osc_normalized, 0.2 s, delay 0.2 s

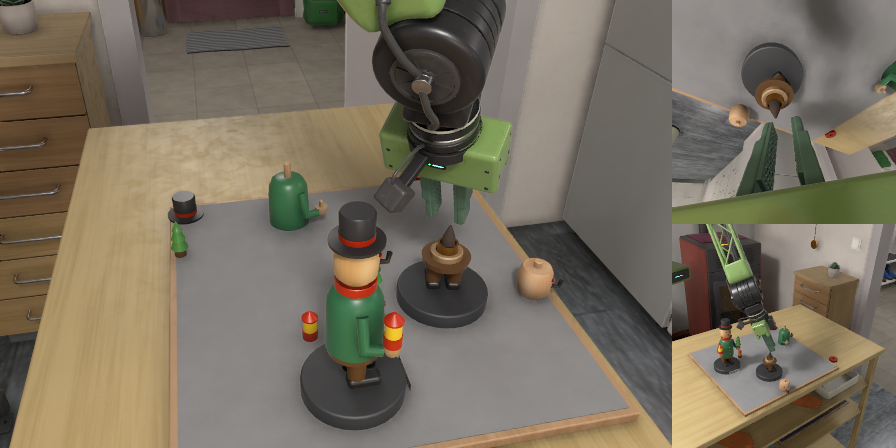R 984 -149 940, 34 22 -92, -53 85 0, 20. Camera 576 -571 1319, 44 70 -56, 85 -53 0

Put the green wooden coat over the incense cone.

[-0.058, 0.186, 0.042, 0.007, -0.016, -0.001, 0.62]
